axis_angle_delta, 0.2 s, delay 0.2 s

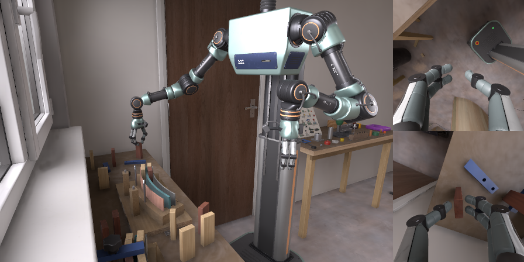R 419 -584 901, 0 0 -100, 97 26 0, 23, tips 0 -21 145, 12 20 146, -12 20 146. L 306 298 1018, 0 0 -100, -75 -66 1, 23, tips 0 21 145, 12 -19 146, -12 -19 146. Base. Camera 1003 713 1320, -60 -76 -25, -79 62 -1

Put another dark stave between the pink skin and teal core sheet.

right position: -0.1 0.0 -0.2; rotation: -0.98 -0.14 0.11 0.1; gripper: 1.7; thumb: 0.0 0.5 0.1; index: 0.0 -0.5 0.1; middle: 0.0 -0.6 0.0
left position: 0.0 0.0 0.0; gripper: 2.4; thumb: 0.0 0.1 0.0; index: 0.0 0.0 0.0; middle: 0.0 0.0 0.0
base: 0.0 0.0 0.0
